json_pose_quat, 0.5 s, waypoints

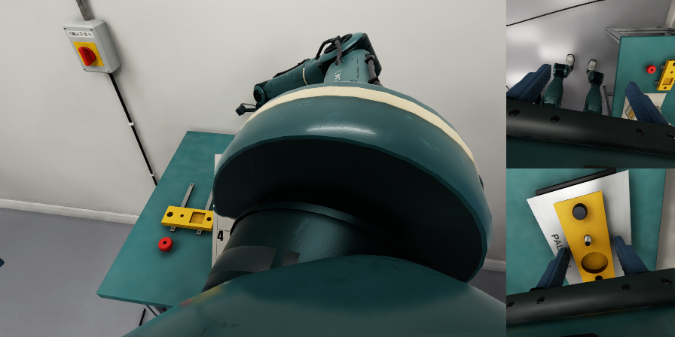R 271 -696 38, 0 -2 -100, 24 -97 2, 66. L 416 -21 287, 0 0 -100, 0 -100 0, 110. Base. Head -68 44. Camera 60 -76 582, 27 -66 -70, -93 -38 0
{"right": {"position": [0.271, -0.696, 0.038], "rotation": [0.010, 0.993, 0.120, 0.000], "gripper": 0.066}, "left": {"position": [0.416, -0.021, 0.287], "rotation": [0.000, 1.000, 0.000, 0.000], "gripper": 0.110}, "base": [0.000, 0.000, 0.000], "head": [-1.182, 0.776]}

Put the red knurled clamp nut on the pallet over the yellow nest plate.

{"right": {"position": [0.283, -0.651, 0.079], "rotation": [-0.002, 0.981, 0.189, 0.040], "gripper": 0.058}}
